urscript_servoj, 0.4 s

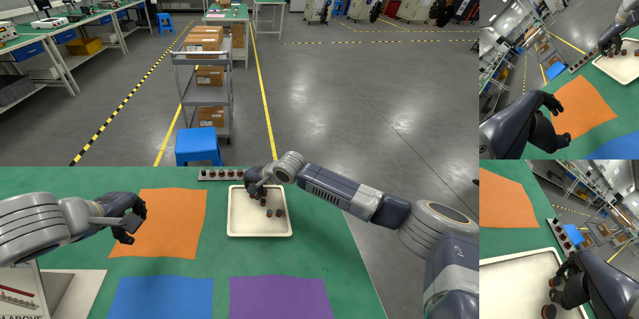R joints 30 67 -90 79 59 -49 14, 572 -45 23, 0 0 -100, 78 62 0, 15, tips 15 26 124, 15 68 125, 6 44 74, -10 40 66, -21 39 59. L joints 86 96 -87 140 64 -67 61, 357 241 173, 0 0 -100, -100 0 0, 42, tips 15 -18 125, 23 -75 125, 6 -75 125, -10 -40 66, -21 -39 60. Torso joints 524. Base. Head 0 43. Camera 116 1 611, 73 0 -68, 0 -100 0
servoj([0.5308, 1.1650, -1.5678, 1.3715, 1.0242, -0.8597, 0.2467]) # right
rq_move(215) # right
set_thumb([0.015, 0.026, 0.124]) # right
set_index([0.015, 0.068, 0.125]) # right
set_middle([0.006, 0.044, 0.074]) # right
set_ring([-0.010, 0.040, 0.066]) # right
set_little([-0.021, 0.039, 0.059]) # right
servoj([1.5017, 1.6742, -1.5102, 2.4431, 1.1223, -1.1753, 1.0733]) # left
rq_move(144) # left
set_thumb([0.015, -0.018, 0.125]) # left
set_index([0.023, -0.075, 0.125]) # left
set_middle([0.006, -0.075, 0.125]) # left
set_ring([-0.010, -0.040, 0.066]) # left
set_little([-0.021, -0.039, 0.060]) # left
set_torso([0.524])
set_base([0.000, 0.000, 0.0000])
set_head([0.0004, 0.7495])

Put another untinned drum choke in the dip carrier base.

servoj([0.5292, 1.1628, -1.5679, 1.3717, 1.0146, -0.8620, 0.2601]) # right
rq_move(225) # right
set_thumb([0.016, 0.030, 0.124]) # right
set_index([0.015, 0.064, 0.125]) # right
set_middle([0.006, 0.043, 0.074]) # right
set_index([0.024, -0.075, 0.125]) # left
set_head([0.0023, 0.7497])
